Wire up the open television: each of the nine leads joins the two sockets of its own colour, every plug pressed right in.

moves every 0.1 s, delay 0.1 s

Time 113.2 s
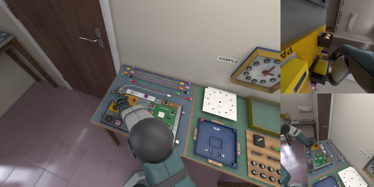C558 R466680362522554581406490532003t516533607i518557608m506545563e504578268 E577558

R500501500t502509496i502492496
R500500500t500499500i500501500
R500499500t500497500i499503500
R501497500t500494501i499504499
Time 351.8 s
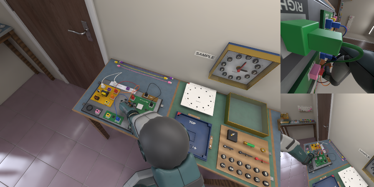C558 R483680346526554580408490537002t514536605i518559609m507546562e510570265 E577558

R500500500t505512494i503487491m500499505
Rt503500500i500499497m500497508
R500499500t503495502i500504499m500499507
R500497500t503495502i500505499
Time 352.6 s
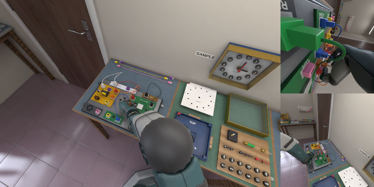C558 R483676346526554580407490536009t518530607i518564608m507543573e511567263 E577558

R500496500i500499500
R500498501t500501500
Rt500505500i501495500
R500500500
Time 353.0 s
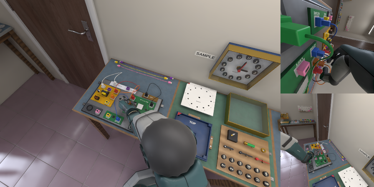C558 R483674346526554580407490536008t518531606i518563608m507543574e511565262 E577558

Ri501495500
Ri500495500
Rt500501500i500495500
Rt500502500i500495500
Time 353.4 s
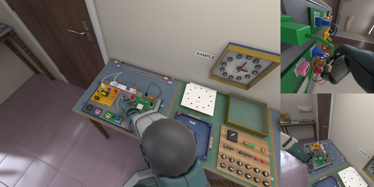C558 R483675346526554580407490536000t518535606i519557608m507543574e511565262 E577558

Rt500502500i501495500
Rt500503500i501495500
Rt500503500i501495499
Rt500504500i501495499
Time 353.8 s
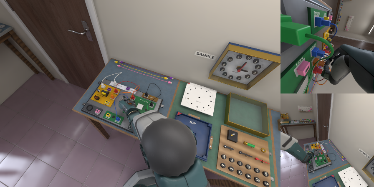C558 R483675346526554580407490536000t518537607i519551608m507543574e511565262 E577558

Rt499505499i500496498
R500502500t500502499i500499499
R500504500t500507496i501493495m500500499
R500506500t502513491i503487490m500500497
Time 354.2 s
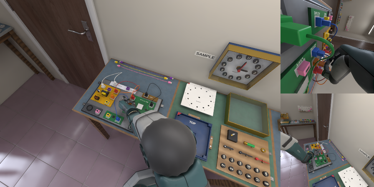C558 R483675346526554580407490536000t518538607i519551608m507543574e511565262 E577558

R500508500t503518489i504483487
R501511500t503517489m500500497
R501514499m500500497
R501517499m500500497
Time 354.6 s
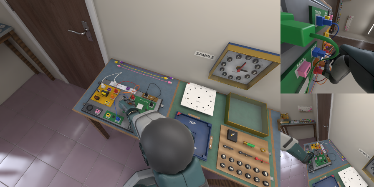C558 R483676347526553581407489536000t518540606i520550607m507544571e511567263 E577558

R501516499m500500497
Rm500500497
Rm500500497
Rm500500497
Rm500500497
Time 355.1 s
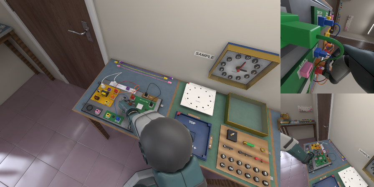C558 R482676348525553581408489536000t518540605i520549606m507544566e510568264 E577558

Ri503485489
R502514499t502510494i502491494m500500501
R501512500t501500499i500503499m499500505
R501508500t500492503i498512502m500498507
R500504499t500491502i498513502m499500508
R500500499t501490503i498513503
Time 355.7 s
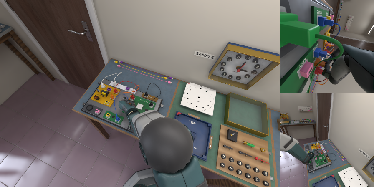C558 R483676347526554580407490537000t517539605i519552605m506543568e510567264 E577558

R501496498t502491502
R500491494500499500500i500501500
R500485489499500501500t501495500i500501500m500500501
R505480480494502503500t500499500
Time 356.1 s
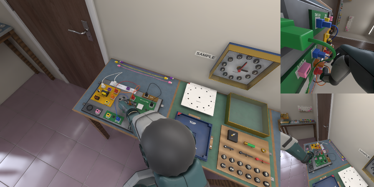C558 R482674345525554580407490536011t518528607i518564608m506544574e511563260 E577558

R514479472488506506500t500501499
R527480468479513511500
R538484465472520515500
R543487465470525516500
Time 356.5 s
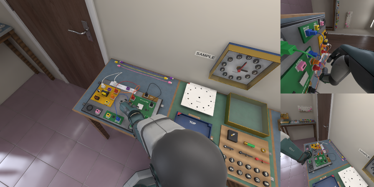C558 R488667334526570567412489546011t518528606i518565608m506543574e516552252 E577558

R542490469472526514500
R533493477479522510500
R522496486486515507500
R512499493493508503500
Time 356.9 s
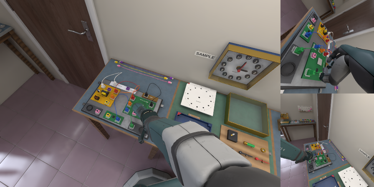C558 R504663320525593527435496576010t518529606i518565608m506543574e526541239 E577558

R506500498497503501500
R502500500
hold
hold
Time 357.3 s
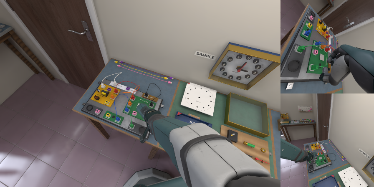C558 R507663318524595519441500580010t518529606i518565608m506543574e527540238 E577558

hold
R501500500
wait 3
B499500498
B494500492
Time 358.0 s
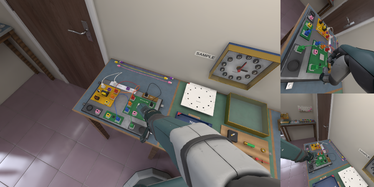C558 R507663318524595519441500580010t518529606i518565608m506543574e527540238 E577558

B487500485
B480500480
B473500476
R501500500 B466500469
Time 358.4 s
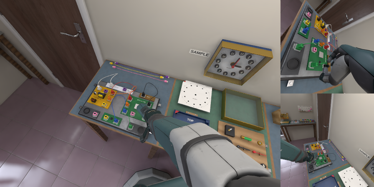C558 R507663318524595519441500580010t518529606i518565608m506543574e528540238 E577558

B460501461
B455501453
R500500500500500500500 B450501447
B445502441
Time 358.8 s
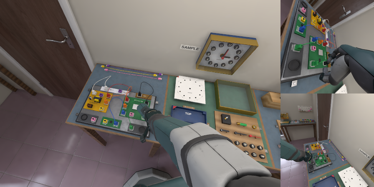C558 R507663318524595519441500580010t518529606i518565608m506543574e529540239 E577558

R500500500 B441502433
B437503428
B434503423
B432504419
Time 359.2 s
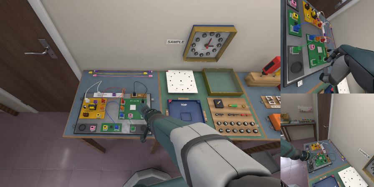C558 R507663318525595519441500580010t518529606i518565608m506543574e529540239 E577558

B431504417
B430505415
B429505415
R501500500 B430505416
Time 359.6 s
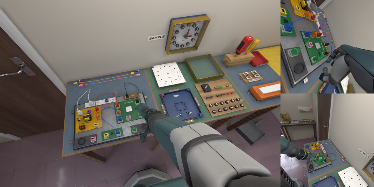C558 R508663318525595519441500580010t518529606i518565608m506543574e530540239 E577558

B431505418
B433505420
B435505423
B439505427
